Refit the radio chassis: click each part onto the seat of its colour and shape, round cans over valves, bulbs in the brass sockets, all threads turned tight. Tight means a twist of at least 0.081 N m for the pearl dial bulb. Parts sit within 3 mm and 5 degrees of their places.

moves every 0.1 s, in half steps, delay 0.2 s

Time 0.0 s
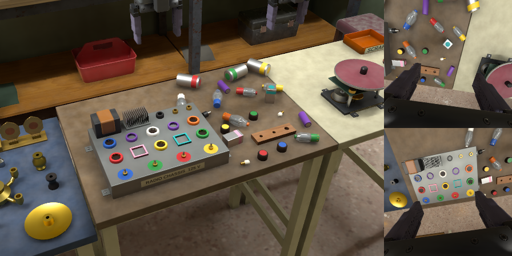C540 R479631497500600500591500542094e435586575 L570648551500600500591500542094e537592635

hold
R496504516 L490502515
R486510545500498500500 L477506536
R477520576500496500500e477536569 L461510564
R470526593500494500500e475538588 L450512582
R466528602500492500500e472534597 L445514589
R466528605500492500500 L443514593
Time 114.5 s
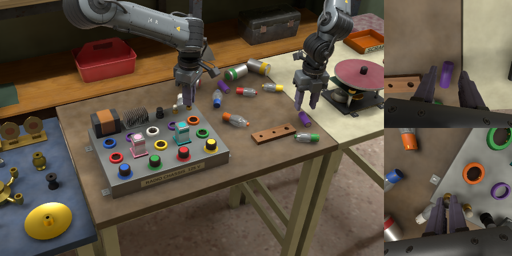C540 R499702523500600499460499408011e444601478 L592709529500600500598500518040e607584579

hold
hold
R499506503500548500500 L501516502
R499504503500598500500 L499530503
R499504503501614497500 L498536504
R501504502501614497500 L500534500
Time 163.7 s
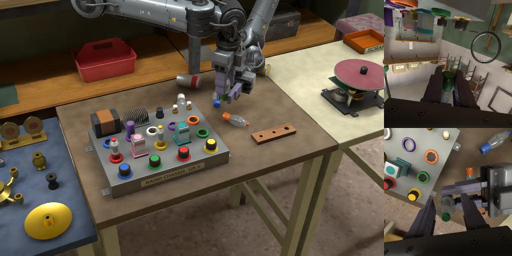C540 R525674505500600500546500589046e437613519 L524681502454500411589500454022e573606588

R499500503501500497469
hold
hold
L500500496499500503500
hold
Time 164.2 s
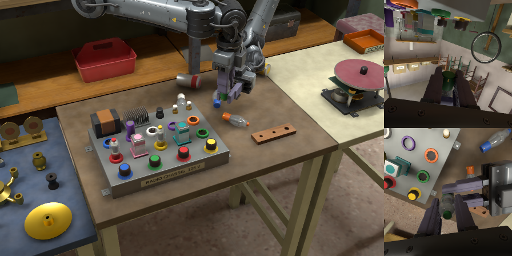C540 R525675504500600500546500589027e437613518 L524681502454501411589499454022e573606588

R501498502
R501498502502498499500
hold
hold
L499500498501500502515
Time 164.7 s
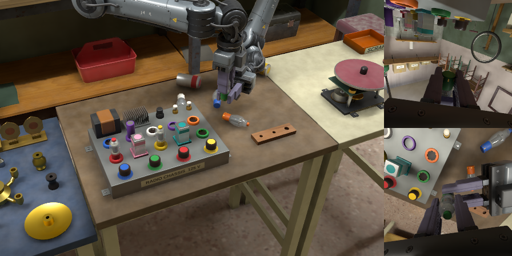C540 R525675504499600500546500589027e437613518 L524681502454500411589500454022e572606588

hold
hold
hold
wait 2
R498502497 L502500503500500500524
R487508485500498500500 L508500518503500498500
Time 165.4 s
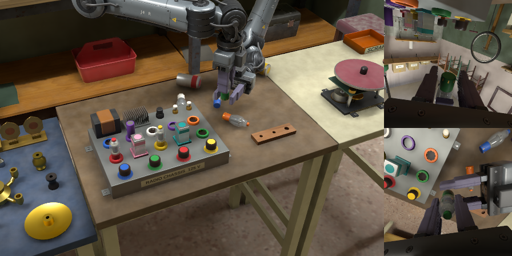C540 R525674504500600500546500589027e437613519 L524681502454500411589500454037e572607588

R471516470500496500500 L513502534509500495500
R457536462500492500500 L505508545521500497500
R447552461500488500500 L492514551537498500500
R449558465500488500500 L481518559549494504500
R459558473500490500500 L474520566555490512500
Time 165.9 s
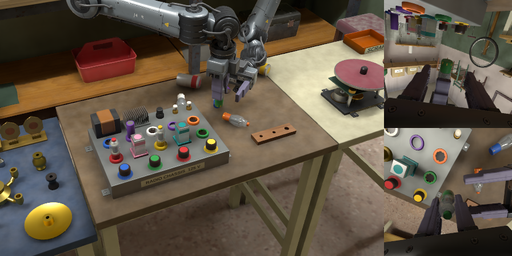C540 R517681498500600500541500591027e431614517 L525683510454512412589504455061e581601594

R475550484500494500500 L467520567558486517500
R487540494500496500500 L466520566557482518500e516476528
R495528496 L467520567556478516500
R499518498 L465520567555476515500
R500512500e501498486 L463520568552472514500
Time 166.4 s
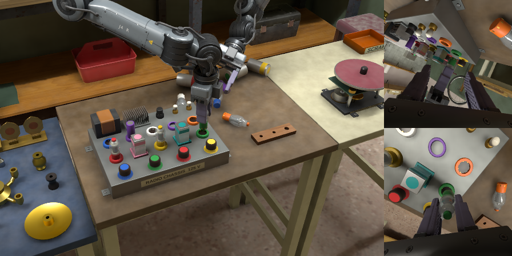C540 R509694493500600501535500594027e427613511 L517688528461551423591535477061e587593603

R500512500 L464520565551468512500
R500516500 L463518563550466510500
R501522502 L464518565548464507500
R501514502 L464520565547460505500e456510523
L466520566546458503500e449512520
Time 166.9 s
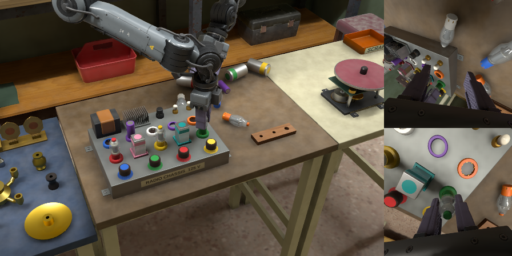C540 R509698492500600500535500594027e428613508 L507693546472580447585546526061e579593612

R499512503 L467518563544456500500e441512522
L467518563543454498500
L467518558539454496500
L469518555537454492500
L474516547533456490500
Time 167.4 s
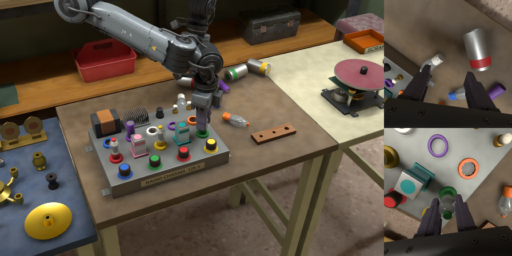C540 R510699492498600500535501594027e429613508 L497699564488596476562526574061e562596618

L481516539527460491500
L488516528518466494500
L495512515509474495500
L497506506505486497500e486504496
L499502503502496499500
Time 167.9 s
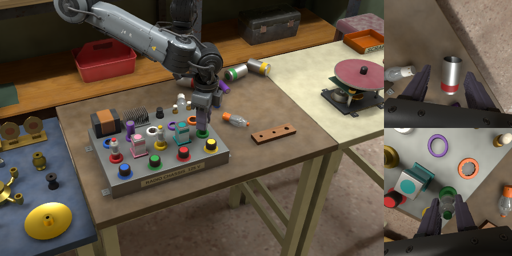C540 R510699492498600500535501594027e429613508 L491704575499600499530502595061e546597620

hold
hold
hold
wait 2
L503498501
hold
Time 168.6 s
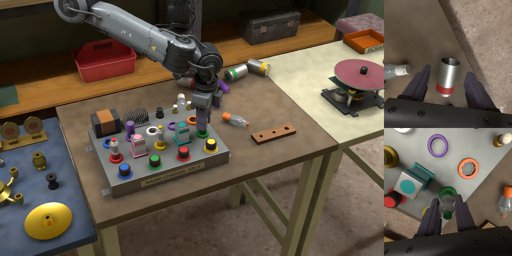C540 R510699492498600500535501594027e429613508 L491704575500600500526500597061e546598619

hold
hold
R499518503 L500518504
R499524503 L501536506
R499526503 L503544505
R499528503 L504546502
